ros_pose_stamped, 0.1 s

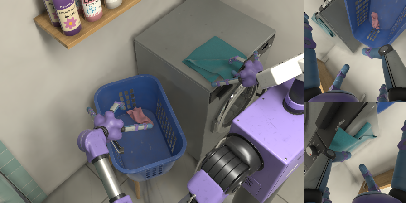R 467 -347 935, 89 -8 -45, 45 4 89, 39, tips 0 -29 179, 146 0 157, 0 29 179, -146 0 157. L 581 269 999, 41 -71 -57, -29 49 -82, 59, tips 0 39 179, 144 0 160, 0 -39 179, -144 0 160. Camera -157 644 2226, 47 -35 -81, -65 -76 -5
right_pose: {position: {x: 0.4668, y: -0.3468, z: 0.9346}, orientation: {x: 0.603, y: 0.601, z: 0.339, w: 0.400}}
right_gripper: {position: 0.0392}
right_thumb: {thumb_x: 0.0000, thumb_y: -0.0295, thumb_z: 0.1791}
right_index: {index_x: 0.1462, index_y: 0.0000, index_z: 0.1574}
right_middle: {middle_x: 0.0003, middle_y: 0.0293, middle_z: 0.1787}
right_ring: {ring_x: -0.1461, ring_y: 0.0000, ring_z: 0.1572}
left_pose: {position: {x: 0.5812, y: 0.2694, z: 0.9995}, orientation: {x: -0.230, y: 0.856, z: -0.448, w: 0.118}}
left_gripper: {position: 0.0594}
left_thumb: {thumb_x: 0.0000, thumb_y: 0.0395, thumb_z: 0.1789}
left_index: {index_x: 0.1436, index_y: 0.0000, index_z: 0.1598}
left_middle: {middle_x: 0.0000, middle_y: -0.0395, middle_z: 0.1787}
left_ring: {ring_x: -0.1436, ring_y: 0.0000, ring_z: 0.1598}

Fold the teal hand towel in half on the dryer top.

right_pose: {position: {x: 0.4464, y: -0.3453, z: 0.9217}, orientation: {x: 0.577, y: 0.591, z: 0.373, w: 0.423}}
right_gripper: {position: 0.0393}
right_index: {index_x: 0.1468, index_y: 0.0000, index_z: 0.1571}
left_pose: {position: {x: 0.5812, y: 0.2695, z: 0.9993}, orientation: {x: -0.230, y: 0.856, z: -0.447, w: 0.118}}
left_gripper: {position: 0.0591}
left_index: {index_x: 0.1465, index_y: 0.0000, index_z: 0.1570}
left_middle: {middle_x: 0.0000, middle_y: -0.0398, middle_z: 0.1788}
left_ring: {ring_x: -0.1464, ring_y: 0.0000, ring_z: 0.1570}
